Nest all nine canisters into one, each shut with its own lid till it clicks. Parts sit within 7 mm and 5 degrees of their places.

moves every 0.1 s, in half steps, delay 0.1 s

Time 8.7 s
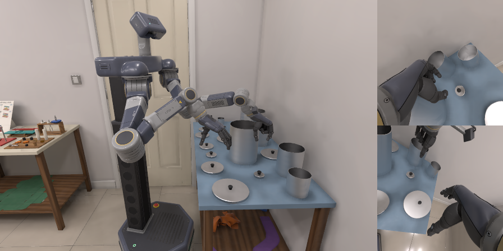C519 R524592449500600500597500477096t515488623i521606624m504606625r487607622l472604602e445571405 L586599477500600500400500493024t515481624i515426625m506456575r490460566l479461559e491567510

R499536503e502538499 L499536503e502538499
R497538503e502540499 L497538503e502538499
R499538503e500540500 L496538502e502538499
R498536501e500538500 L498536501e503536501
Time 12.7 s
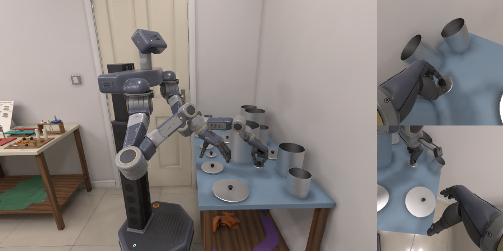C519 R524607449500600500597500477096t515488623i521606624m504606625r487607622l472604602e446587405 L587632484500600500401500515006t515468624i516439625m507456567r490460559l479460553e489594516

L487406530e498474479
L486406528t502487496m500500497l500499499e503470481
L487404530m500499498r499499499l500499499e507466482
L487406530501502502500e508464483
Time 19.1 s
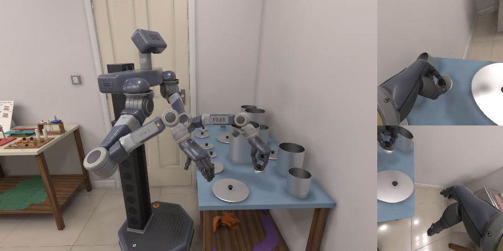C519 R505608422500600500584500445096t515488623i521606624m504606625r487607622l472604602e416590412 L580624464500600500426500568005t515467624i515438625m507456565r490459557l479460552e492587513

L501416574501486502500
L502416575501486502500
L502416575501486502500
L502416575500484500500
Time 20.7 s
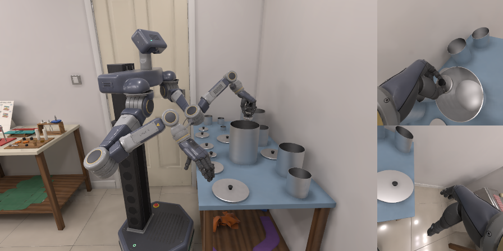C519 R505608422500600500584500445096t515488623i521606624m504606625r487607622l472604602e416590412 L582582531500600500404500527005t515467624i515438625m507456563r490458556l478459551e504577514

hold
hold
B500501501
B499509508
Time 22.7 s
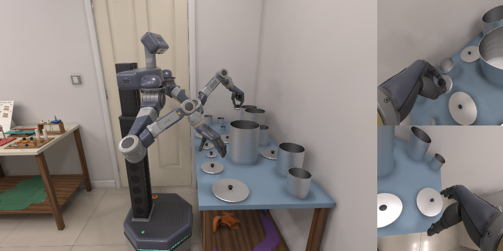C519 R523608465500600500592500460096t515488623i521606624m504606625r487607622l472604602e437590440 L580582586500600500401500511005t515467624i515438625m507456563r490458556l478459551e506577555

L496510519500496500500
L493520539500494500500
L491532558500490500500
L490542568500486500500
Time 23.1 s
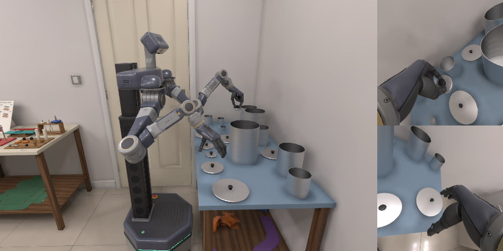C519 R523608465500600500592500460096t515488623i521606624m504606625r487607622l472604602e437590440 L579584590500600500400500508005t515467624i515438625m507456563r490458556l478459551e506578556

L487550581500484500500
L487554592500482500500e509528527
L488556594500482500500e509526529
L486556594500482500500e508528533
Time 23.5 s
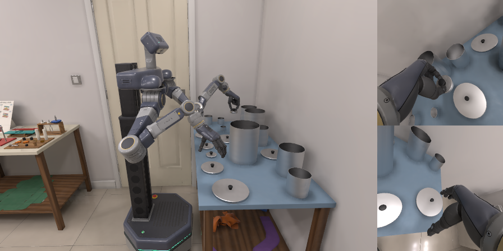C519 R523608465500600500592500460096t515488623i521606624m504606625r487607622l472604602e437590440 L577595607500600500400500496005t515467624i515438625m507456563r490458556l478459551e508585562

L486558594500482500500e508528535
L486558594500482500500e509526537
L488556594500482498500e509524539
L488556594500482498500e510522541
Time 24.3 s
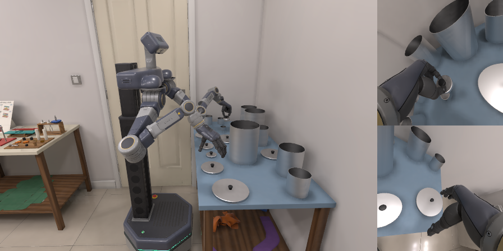C519 R523608465500600500592500460096t515488623i521606624m504606625r487607622l472604602e436590440 L572621647500600499405500469005t515467624i515438625m507456563r490458556l478459551e513595579

L489540564500488500500e506510535
L492534551502490500500e504508526
L495528532502492500500
L497520515
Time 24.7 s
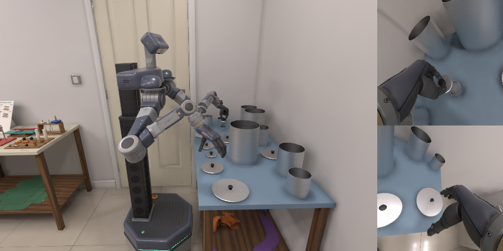C519 R523608465500600500592500460096t515488623i521606624m504606625r487607622l472604602e436590440 L570630662500600500408499460005t515467624i515438625m507456563r490458556l478459551e514597587

L497514505
L498508500
hold
L498500500
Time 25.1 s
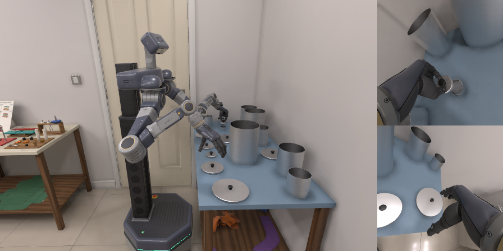C519 R523608465500600500592500460096t515488623i521606624m504606625r487607622l472604602e437590440 L570634664500600500409500458005t515467624i515438625m507456563r490458556l478459551e514598588

hold
hold
L489504490501502487500
L483508481501502477500
L480510478502502475500
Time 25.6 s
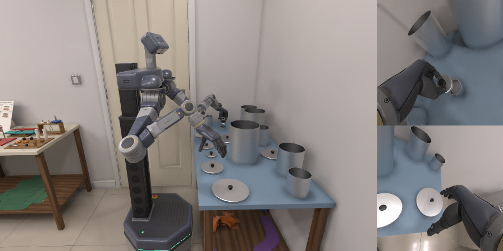C519 R523608465500600500592500460096t515488623i521606624m504606625r487607622l472604602e437590440 L569635662506600500409505459005t515467624i515438625m507456563r490458556l478459551e512600587

L480508478502502475500
L479510480502502475500
L481510482502502475500e449528477
L487512491
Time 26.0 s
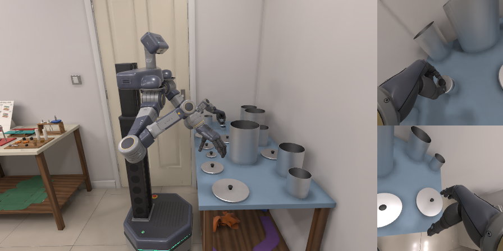C519 R523608465500600500592500460096t515488623i521606624m504606625r487607622l472604602e437590440 L566637658525597502411523461005t515467624i515438625m507456563r490458556l478459551e501607581

L495512497501500496500
L498512500
L500510500
L503504503
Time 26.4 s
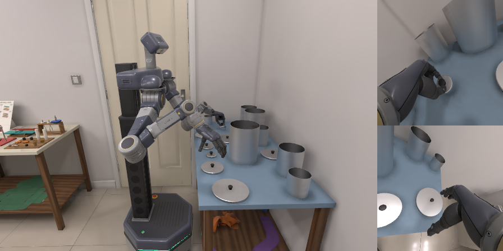C519 R523608465500600500592500460096t515488623i521606624m504606625r487607622l472604602e437590440 L565639657529596503412528461005t515467624i515438625m507456563r490458556l478459551e496610579

L508500506
L510500506
L510500506499500502500
L510502506493500512500
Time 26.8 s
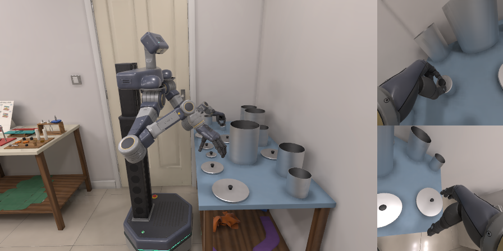C519 R523608465500600500592500460096t515488623i521606624m504606625r487607622l472604602e437590440 L567640658528596503412527461005t515467624i515438625m507456563r490458556l478459551e497610580

L509504504489500521500
L510506506486498528500
L508506506486498528500
L501504504491498521500
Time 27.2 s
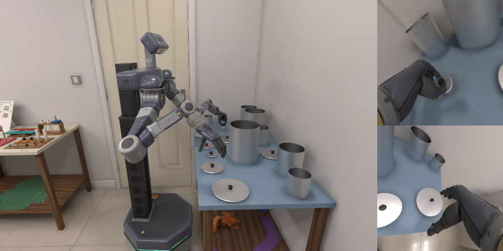C519 R523608465500600500592500460096t515488623i521606624m504606625r487607622l472604602e437590440 L569641658512599494409509459005t515467624i515438625m507456563r490458556l478459551e505605584

L496502501497500511500
hold
L498500500
hold
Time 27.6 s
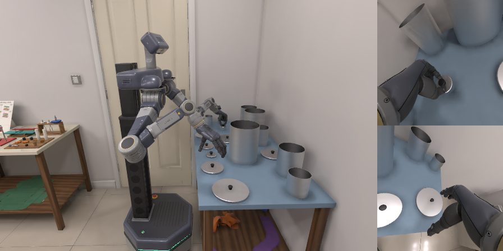C519 R523608465500600500592500460096t515488623i521606624m504606625r487607622l472604602e436590440 L568642658504600491409500459005t515467624i515438625m507456563r490458556l478459551e509602586

hold
hold
hold
L498502500
L498506500
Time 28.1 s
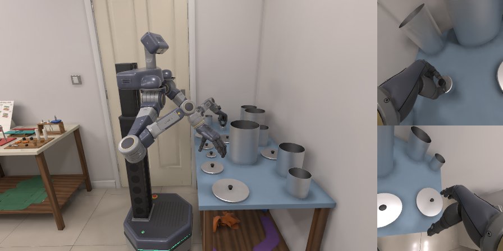C519 R523608465500600500592500460096t515488623i521606624m504606625r487607622l472604602e437590440 L568642658504600492409501459005t515467624i515438625m507456563r490458556l478459551e509602586

L498510500
L498514500
L498518500e500498500
L498522500
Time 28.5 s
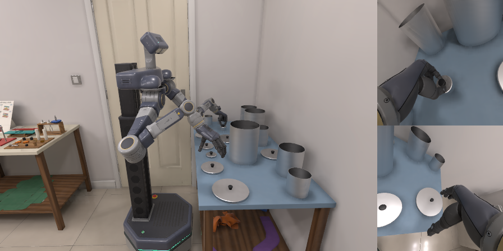C519 R522608465500600500592500460096t515488623i521606624m504606625r487607622l472604602e437590440 L568643658505600492409501459005t515467624i516438624m507456563r490458556l478459551e509602586

L499526502
L499530502499500502500
L499536502
L499540502
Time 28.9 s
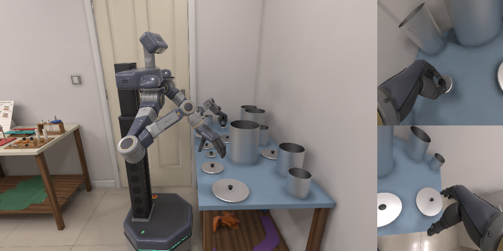C519 R522608465500600500592500460096t515488623i521606624m504606625r487607622l472604602e437590440 L568643658505600492409501458005t515467624i515438625m507456563r490458556l478459551e509602586

L499504502
hold
R503498503
hold
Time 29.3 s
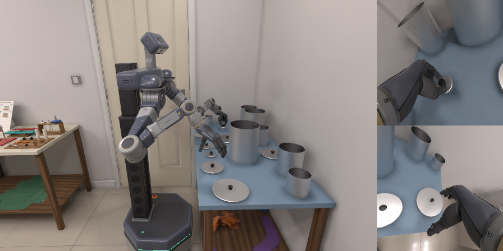C519 R523608465500600500592500460096t515488623i521606624m504606625r487607622l472604602e437590440 L569643659504600491409500458005t516467624i516438624m507456563r490458556l478459551e510602586

hold
L498504500500500498500
L496504501t500494498i501506498
L496506501t500501500i500501500
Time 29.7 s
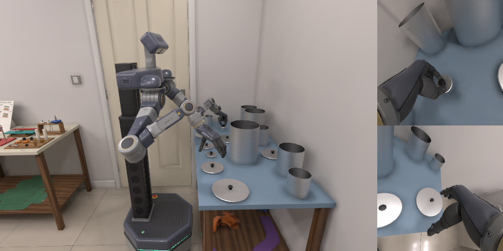C519 R523608465500600500592500460096t515488623i521606624m504606625r487607622l472604602e436590440 L569643658505600491409501458005t515467624i515438625m507456563r490458556l478459551e509602586

Lt500502500i500499500
Lt500503500i500497500
L496504499502500501500t500505500i500496500
L498500499507500504500i500496500
L500494498510500506500t500506501i500496501
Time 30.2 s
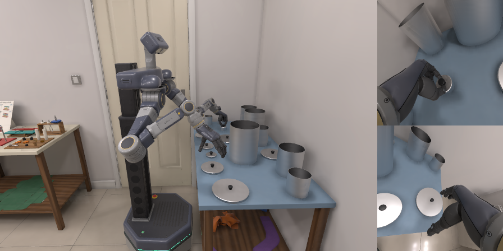C519 R523608465500600500592500460096t515488623i521606624m504606625r487607622l472604602e436590440 L568643658504600493409501458008t515469623i516435624m507456563r490458556l478459551e509602586

L501486498512500505500
L501482498509500504500m500500501r500500501l500500501
Lt500502500m500501506r500501504l500500503
Lm500502507l500501503
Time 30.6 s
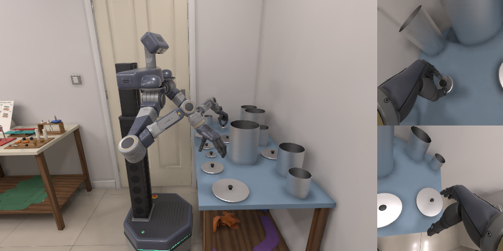C519 R523608465500600500592500460096t515488623i521606624m504606625r487607622l472604602e436590440 L569640658500600500409500458015t515474624i516431625m507456564r490458557l478459552e508602584

Lm499501507r500501507l501502505
Lt500501501m499499505r500501505
Lm500500502r500500504l500500503
Li499499500m500499502r500500502l500500502
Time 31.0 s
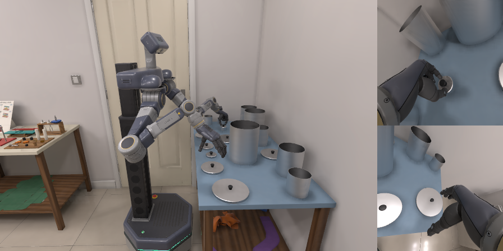C519 R523608465500600500592500460096t515488623i521606624m504606625r487607622l472604602e436590440 L569640658500600500409500458016t515475624i516431625m506457572r490460564l479461557e508602584

L500502500l500500502
hold
Lm500500501
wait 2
L499500506t500490500i501508500
L500502510t500489500i501512500
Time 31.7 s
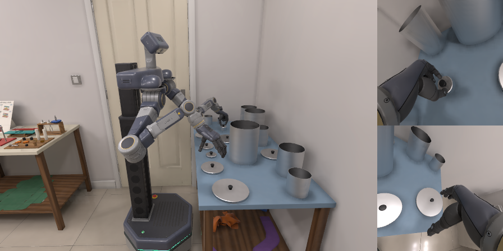C519 R523608465500600500592500460096t515488623i521606624m504606625r487607622l472604602e436590440 L569641658500600500409500458017t515476625i515430625m506457574r490460566l478461559e508602584

L502502508t500494499
Lt500498499i500501499
Lt501492497i501504498m500500499r500500499
L499500502t501486496i501509497m500500497r500500497l501500497
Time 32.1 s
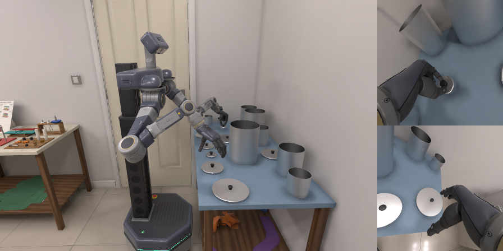C519 R523608465500600500592500460096t515488623i521606624m504606625r487607622l472604602e436590440 L569641659500600500409500458008t515470625i515438626m506457574r490460566l478461559e508602585

L499494502t501486496i502512496
L498488500m500500497r500500497
L498476500i502512496m500500497r500500497l501500498
L496468501m500500497l500500498
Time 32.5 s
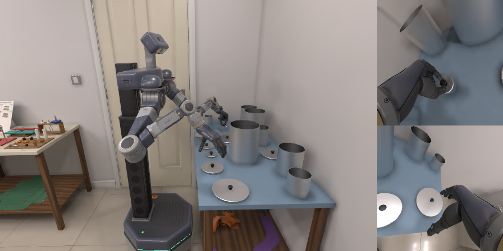C519 R523608465500600500592500460096t515488623i521606624m504606625r487607622l472604602e436590440 L569640659500600500409500458005t515468624i516438625m506457571r490460562l479461557e509602585

L485464508500492500500t501491498i500508498m500500497r500500497l500500498e511484493
L475466514500484500500t501495499i500504499m500500497l500500498e510484491
L468470520500478500500m500500497r499499498l500499498
L461474524500472500500i501505499m500499498l500499499
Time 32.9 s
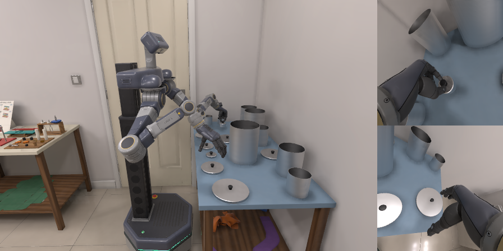C519 R523608465500600500592500460096t515488623i521606624m504606625r487607622l472604602e436590440 L567633661501600500412500453006t515468624i515437625m507456567r491460559l479461554e511599584

L460474528500468500500r500498500l500499500
L458474533500466500500
L461474534500464500500
L467474533500464500500
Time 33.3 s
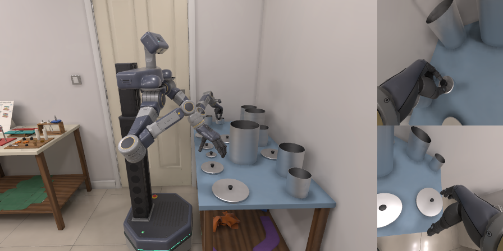C519 R523608465500600500592500460096t515488623i521606624m504606625r487607622l472604602e436590440 L558627666501600500425501434006t515468624i516437625m507456565r490458559l478459553e511597582

L473472533500464500500e519476502
L477474534500464500500e521472503
L484476535500464500500
L488476536500464502500
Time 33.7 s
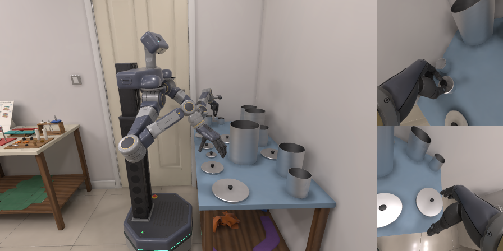C519 R523608465500600500592500460096t515488623i521606624m504606625r487607622l472604602e436590440 L552621674501600500446501416006t515468624i516437625m507456565r490458559l479459553e515593583

L492480535500464502500
L498484535500464500500
L505490536500464500500
L509492537500464500500
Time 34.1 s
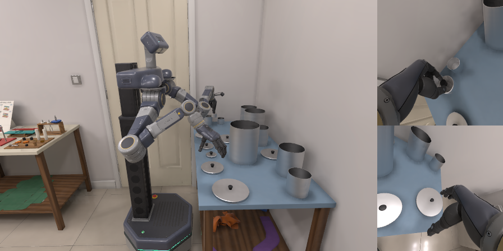C519 R523608465500600500592500460096t515488623i521606624m504606625r487607622l472604602e436590440 L551617681500600500471500404006t515468624i516437625m507456565r490458559l479459553e520588586

L515494537500464500500
L519498537500464500500
L525502537500464500500
L529504536501464498500
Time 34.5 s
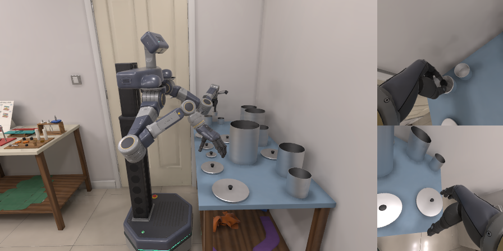C519 R523608465500600500592500460096t515488623i521606624m504606625r487607622l472604602e436590440 L554616689500600500499500400006t515468624i516437625m507455565r490458559l479459553e524584594

L531506536501466498500t501494498i501506498m500500501
L531508534500468500500t501492498i501508498r499500499
L527510528500474500500t501491497i501509497m500500499l500499499
L524512523500480498500t501490497i501510497m500500498r500499498l500499498
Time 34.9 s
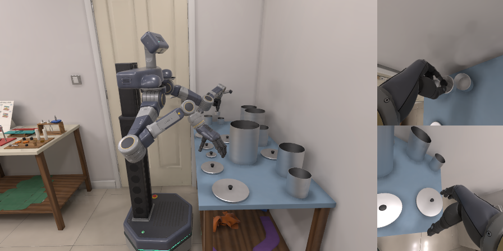C519 R523608465500600500592500460096t515488623i521606624m504606625r487607622l472604602e436590440 L561618697500600500524500403006t515468624i516437625m507456566r490458558l479459553e527580605

L518512514500486498500t501491498i501508498r500499498
L510510508501490498500t501493498i501507498
L503510503t501495499i501505499r500500501
L500508502m500500501l501501501
